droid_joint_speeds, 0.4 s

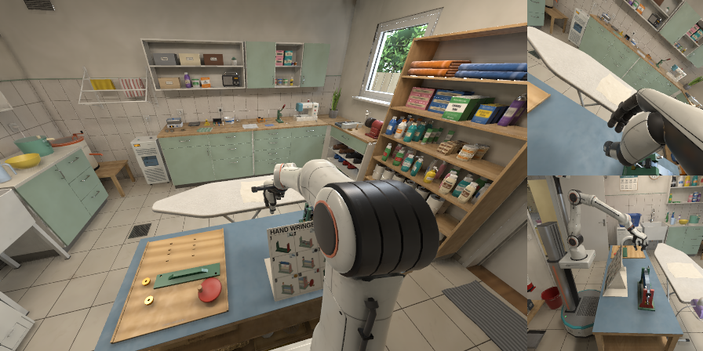R joints 6 8 112 -1 28 -17, 655 -34 236, 0 -1 -100, 100 -2 0, 29, tips 21 41 177, 34 91 179, 9 91 178, -14 57 94, -30 55 85. Torso joints 587. Base. Camera 29 137 816, 83 -18 -53, -21 -98 0

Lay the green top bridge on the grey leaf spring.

[-0.57, -0.11, 0.21, -0.83, -0.07, 1.25, 0.79, 0.000, 0.000, 0.000, 0.000, 0.000, 0.000, 0.000, 0.000, 0.000, 0.000, 0.000, 0.000, 0.000, 0.000, 0.000, 0.000, 0.000, 0.000, 0.000]
